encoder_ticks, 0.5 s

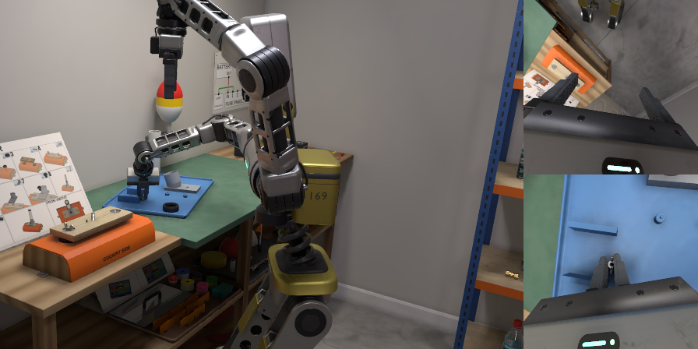R joints 87 74 -105 86 -117 77 103, 435 -554 24, 5 -45 -89, -99 -13 1, 12. L joints 168 22 -124 74 155 -115 44, 308 147 514, 0 0 -100, 0 100 0, 110. Torso joints 406. Base. Camera 241 1430 696, -11 -95 -28, -99 10 7
3038,2885,853,3031,714,2922,3219,12,3956,2297,633,2885,3814,736,2551,110,406,0,0,2048

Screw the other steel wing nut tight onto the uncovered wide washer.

3068,2905,874,3059,717,2963,3186,0,3956,2297,633,2885,3814,736,2551,110,406,0,0,2048
